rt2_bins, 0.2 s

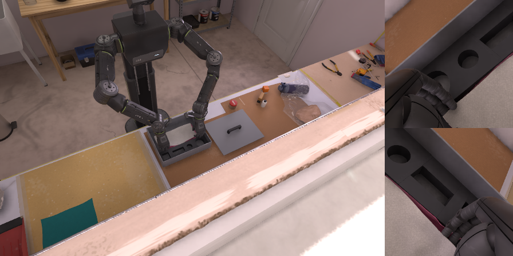R 553 -113 55, -34 4 -94, 94 -1 -34, 25, tips 13 21 104, 17 58 105, 3 58 105, -11 57 102, -24 59 92. L 567 88 55, -35 -7 -93, -94 8 34, 24, tips 13 -21 104, 18 -58 105, 3 -58 105, -10 -57 102, -24 -58 92. Base. Camera 1190 -386 1248, -46 33 -83, 50 86 7

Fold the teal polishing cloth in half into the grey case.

0 128 128 129 128 128 128 177 128 128 128 128 127 127 128 128 128 128 128 128 128 128 128 128 128 129 128 128 128 176 128 128 128 128 128 128 128 128 128 128 128 128 128 128 128 128 128 128
